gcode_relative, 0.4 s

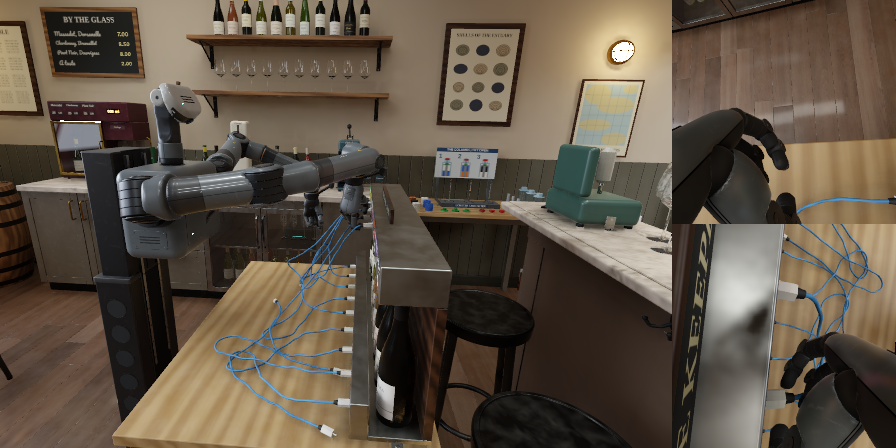R 607 140 323, 30 61 -73, -44 -59 -68, 20, tips 17 21 107, 26 72 109, 6 43 77, -13 40 67. L 426 470 184, 36 -48 -80, 41 -69 60, 11, tips 17 -27 108, 26 -66 109, 6 -44 75, -13 -40 67. Base. Camera 601 -997 636, -7 96 -28, 100 8 2

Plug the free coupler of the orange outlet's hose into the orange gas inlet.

T1 G91 G1 X-45.1 Y-33.7 Z32.4 A-1.2 B0.2 C0.2 S20.8
T1 M100 (middle) 0.0 0.3 -2.3
T2 G91 G1 X0.2 Y-1.0 Z-0.5
M100 (base) -0.2 0.0 0.1
